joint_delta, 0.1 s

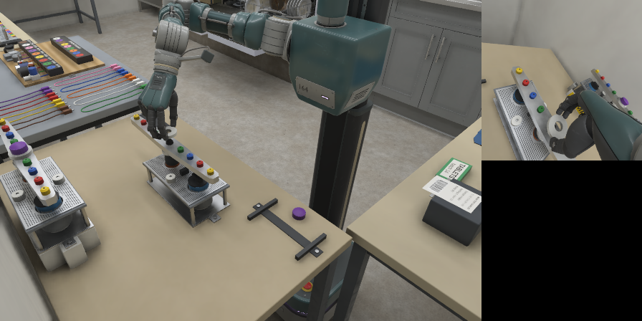R joints 104 66 -95 125 80 -62 34, 480 -143 980, -1 0 -100, 87 49 0, 42, tips 14 15 124, 24 72 126, 7 72 125, -10 42 59, -21 41 53. Torso joints 616. Base. Camera 834 558 1458, -52 -61 -60, -76 65 -1

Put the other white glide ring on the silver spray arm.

R492491493505474497513485t500507499i500496499m500498499r500500500l501500500 B500500500
